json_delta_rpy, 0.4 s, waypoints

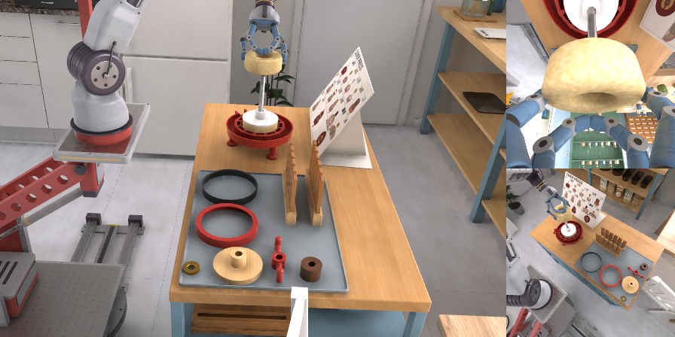R 689 170 327, 0 -67 -74, 100 -1 1, 105, tips 18 -57 146, 18 64 146, -18 4 138, -18 -6 139. Base. Camera 645 -1350 859, 2 85 -53, 100 1 5

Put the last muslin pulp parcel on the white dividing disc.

{"arm": {"position": {"x": 3.2, "y": 8.1, "z": -112.0}, "rotation": {"roll": 0.0, "pitch": 0.0, "yaw": 0.8}, "grip": 0.72, "thumb": {"thumb_x": 0.0, "thumb_y": 46.3, "thumb_z": -7.0}, "index": {"index_x": 0.0, "index_y": -67.7, "index_z": -14.1}, "middle": {"middle_x": 0.0, "middle_y": -15.8, "middle_z": -9.0}, "ring": {"ring_x": 0.0, "ring_y": 17.0, "ring_z": -10.0}}, "base": {"forward": 0.0, "left": -0.1, "turn_left": 0.0}}
